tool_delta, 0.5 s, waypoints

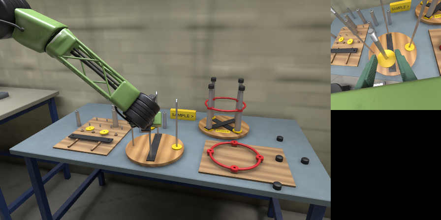R -74 408 851, 2 59 81, 100 0 -3, 45. Base. Camera 584, -1 37 93, 100 2 0

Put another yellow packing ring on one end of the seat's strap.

R413500564500500500490 B500500500
